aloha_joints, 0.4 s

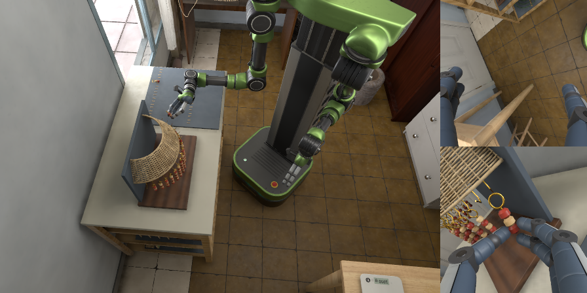R joints 47 -9 103 97 -89 39, 513 -359 142, 95 16 -27, 0 -86 -51, 7, tips 0 -13 146, 12 13 147, -12 10 146. L joints 8 -34 134 0 -108 0, 300 252 22, 52 7 -85, -84 -11 -53, 126, tips 0 75 145, 12 -74 147, -12 -74 146. Torso joints 595. Base. Camera 974 427 1340, -36 -35 -86, -70 71 0
[0.144, -0.599, 2.347, -0.002, -1.888, -0.008, 1.00, 0.000, 0.075, 0.145, 0.012, -0.074, 0.147, -0.012, -0.074, 0.146, 0.816, -0.161, 1.802, 1.687, -1.553, 0.674, 0.05, 0.000, -0.013, 0.146, 0.012, 0.013, 0.147, -0.012, 0.010, 0.146, 0.595, 0.000, 0.000, 0.000]

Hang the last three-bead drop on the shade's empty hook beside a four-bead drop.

[0.144, -0.600, 2.347, -0.002, -1.887, -0.008, 1.00, 0.000, 0.075, 0.145, 0.012, -0.074, 0.147, -0.012, -0.074, 0.146, 0.761, -0.154, 1.725, 1.784, -1.620, 0.448, 0.03, 0.000, -0.011, 0.145, 0.012, 0.010, 0.146, -0.012, 0.010, 0.146, 0.595, 0.000, 0.000, 0.000]
